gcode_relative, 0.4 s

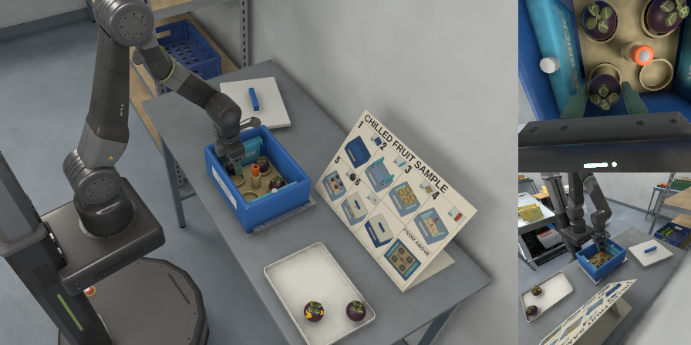R 446 -83 91, 9 -1 -100, -13 -99 0, 52. Base. Camera -70 -905 1130, 40 54 -74, 80 -60 0

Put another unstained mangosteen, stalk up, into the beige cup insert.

G91 G1 X-0.2 Y-0.2 Z-33.2 A0.0 B0.0 C0.0 S47.6
